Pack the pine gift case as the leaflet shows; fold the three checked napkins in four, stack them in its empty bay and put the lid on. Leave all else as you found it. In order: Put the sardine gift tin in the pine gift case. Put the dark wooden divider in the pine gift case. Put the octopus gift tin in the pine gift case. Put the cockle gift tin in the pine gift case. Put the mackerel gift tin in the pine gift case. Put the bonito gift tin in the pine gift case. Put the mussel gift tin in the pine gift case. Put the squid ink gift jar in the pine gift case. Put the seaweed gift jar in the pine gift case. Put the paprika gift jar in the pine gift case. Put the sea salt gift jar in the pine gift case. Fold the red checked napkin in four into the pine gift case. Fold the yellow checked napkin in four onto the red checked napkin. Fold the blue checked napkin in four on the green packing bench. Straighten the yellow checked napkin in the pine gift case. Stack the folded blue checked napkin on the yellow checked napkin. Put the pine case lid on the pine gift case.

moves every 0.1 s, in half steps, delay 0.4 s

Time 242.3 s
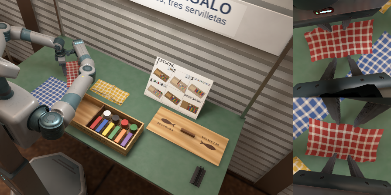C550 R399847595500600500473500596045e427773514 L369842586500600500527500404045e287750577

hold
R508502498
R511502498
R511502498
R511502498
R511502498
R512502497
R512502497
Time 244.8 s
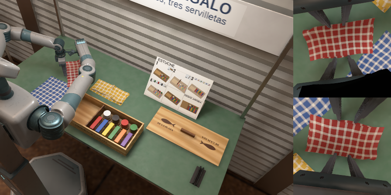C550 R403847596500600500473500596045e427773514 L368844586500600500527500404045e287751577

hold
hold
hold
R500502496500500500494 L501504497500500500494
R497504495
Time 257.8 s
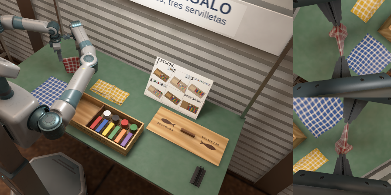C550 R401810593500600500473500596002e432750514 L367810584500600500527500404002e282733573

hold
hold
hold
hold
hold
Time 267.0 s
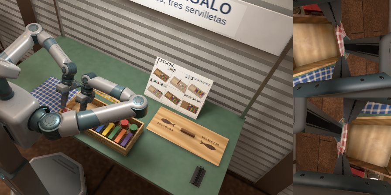C550 R421820468479590463544543579002e505755445 L390819486479590463456457421002e343741566

R515534529510500494500 L515534529510500494500e503500498
R515534529510500494500 L515534529510500494500e501504502
R515534529510500494500 L514534527510500494500
R514532527510500494500 L514532527510500494500
R511530523510500494500 L511530523510500494500
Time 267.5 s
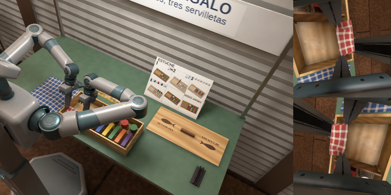C550 R425826475482594469545535582002e504756445 L394826493482593469455464418002e343743567

R508524518 L509524520
R506516515506500494500 L506516515505500497500
hold
L499504505502500496500
R497500499
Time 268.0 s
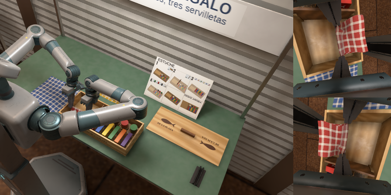C550 R428833481486596476547528584002e504760446 L397833498486596475453472416002e344744566

hold
hold
L499498498
hold
hold
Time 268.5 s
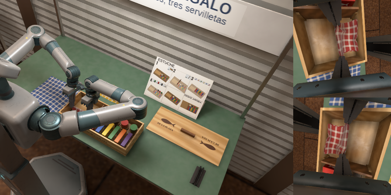C550 R429835482488597477547526584002e504760446 L398835500488597477453474416002e344745567

L499498498
hold
L499498498
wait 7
L496498500
hold
hold
hold
hold
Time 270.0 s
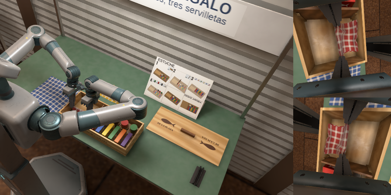C550 R429835482488597477547526584002e504761446 L398835500488597477453474416002e344745567

R502502503502500499500 L501504502502500499500
R504506507503500498500 L504508507503500498500
R510512513505500497500 L509514511505500497500
R512518516507500496500 L512516516507500496500
R516520519509500495500 L516520519509500495500
R517520520510500494500 L517520520509500495500
R518518522510500494500 L518520522510500494500
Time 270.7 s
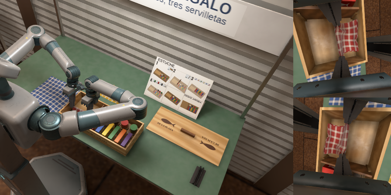C550 R429835482488597478547525584002e504761446 L398835500488597478453475416002e344745567

R516516523510500494500 L516518523510500494500
R515514526510500494500 L514514524510500494500
R515512526510500494500 L514512524510500494500
R515510526510500494500 L515508526510500494500e505494497
R514508524512500493500 L515508526512500493500e508488493
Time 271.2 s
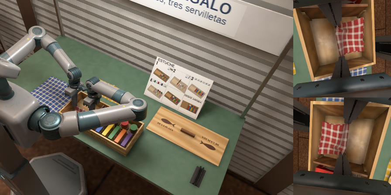C550 R433840486491598483548519586002e504763445 L402840504491598483452481414002e346746566

R512506521510500494500 L511506523510500494500
R510504517509500495500 L508504518509500495500
R505502513 L504500511
hold
hold
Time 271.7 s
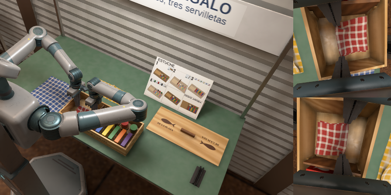C550 R436842492495599490548511587002e504764445 L405842509495599490452489413002e347745565

hold
hold
R497498499500500500512 L498498501500500500512
R498498501500500500522 L499498503500500500522
R500496504 L500498504
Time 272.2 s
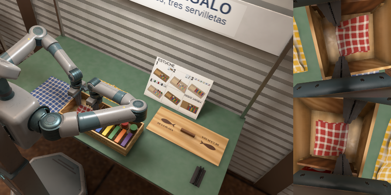C550 R438843495496600494548507587002e504764445 L407843512497600494451493413002e347744565

R500496504500500500510 L500496504500500500510
R501496506 L500496504
R501496506 L501496506
R501496506
R500496504 L500496504
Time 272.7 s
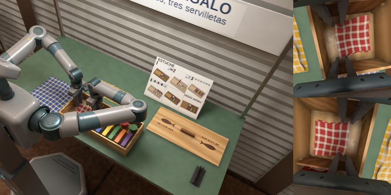C550 R438843495496600494548507587034e504764445 L407843512497600494451493413034e347744565

R499490503e501486502 L499490503
R498480501502500499503e499480503 L498480501500500500503
R497464499e502474499 L497464499
R496450498 L497452499
R496440498 L497440499
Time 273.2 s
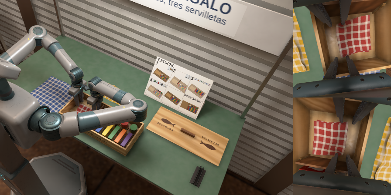C550 R439843496496600494548507587034e504764445 L408843514496600494451493413034e347744565

R499434498 L499436498
R497432499 L499432498
R497432499 L497432499
R497434499 L497434499
R497438499 L497438499e490460494
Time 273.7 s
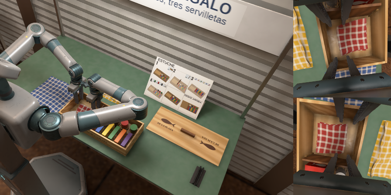C550 R439835496497600495548506587037e505759445 L408835514496600494451493413037e346739565

R497448499 L496448498e491468496
R497462499 L497462499
R497478499 L497478499
R497488499
hold
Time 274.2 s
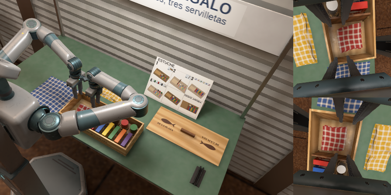C550 R439821496497600495548506587037e505752444 L408821514496600494451493413037e343732564

hold
L496498498
hold
R501498502500500500494 L499498503502500499494
R508498509 L502498511
R520500518502502499496 L510500524502500499497
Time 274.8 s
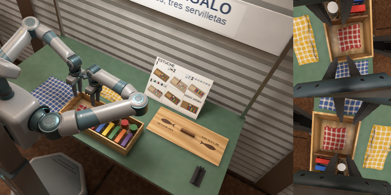C550 R439818496497600495548506587037e504749444 L408818514496600494451493413037e342728564

R536500530 L517500541503500498500
R549500541502500496500 L525502557
R561500548504500495500 L529502569505500497500
R565502552507500496500 L532502574505500497500e494510506
R566502554507500496500 L533504576507500496500e498510504
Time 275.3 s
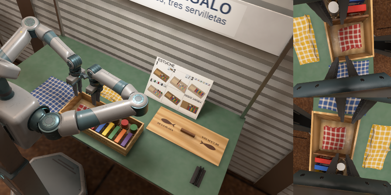C550 R440818497496600495549506587028e505749443 L409818515497600494451493413028e342728564

R565508552507500496500 L532508574507500496500e502514503
R564514550 L530518571507500496500e505522504
R558526547505500497500 L529528564e508530505
R552536541 L525538555e511532503
R541546534 L522548545
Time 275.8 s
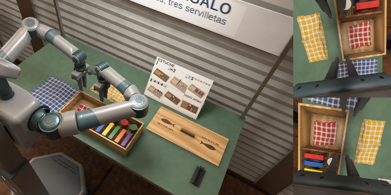C550 R452818507498600497549503587028e505750442 L415819529498600497451496413028e341730565

R535552528 L517554536
R529558525e496524514 L515556533
R528558523 L514558531
R526560524 L515558529
R525558522 L513558530
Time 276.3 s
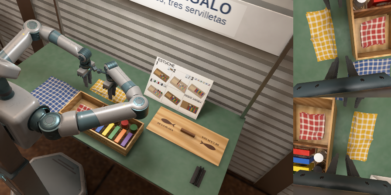C550 R464824517499600500549500587028e505754442 L421825542499600499451499413028e342736566

R523550519 L512550525
R518540515 L509538520
R511524510 L504524511
R505512504
L498502501
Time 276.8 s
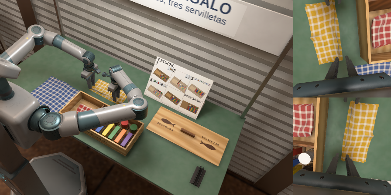C550 R471837522499600500549500587028e505759444 L424837548499600500451499413028e345745566

hold
hold
R498504501 L498504501
R499510503 L499510503
R499516503 L499518503
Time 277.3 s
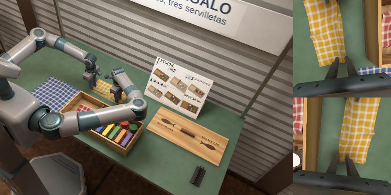C550 R473843524500600500549500587028e504762445 L426842551500600500451500413028e346749566

R500518504 L499520503
R499516503 L499518503
R498514501 L498514501e505506497
R497510499 L498510501
R497508499 L497508499
R497504499
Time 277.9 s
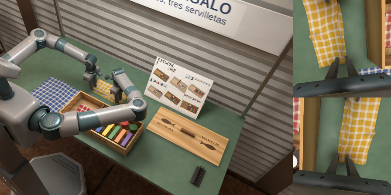C550 R474845525500600500549500587028e504763446 L426845552500600500451500413028e346751566

hold
R499502503 L498504501
R500502504500500500505 L500504504500500500506
R501502506 L501504506
R501502506500500500506 L502504508500500500509
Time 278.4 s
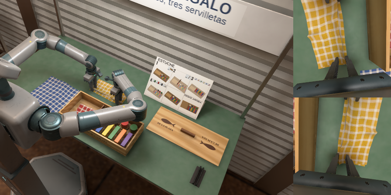C550 R474847525500600501549500587028e504765446 L426847552500600500451500413028e347751566

R502502508 L502502508
R502502508500500500505 L502502508499500498506
R502502508 L502502508
R504502507500500500506 L502502508499500498505
R504502507 L502504508
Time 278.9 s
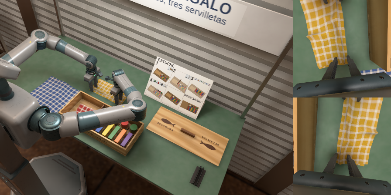C550 R474847526500600501549500587039e504765447 L427847553500600500451500413038e348752565

R504502507500500500505 L502504508500500500506
R504502507 L502502508
R502502508500500500506 L502502508500500500505
hold
hold
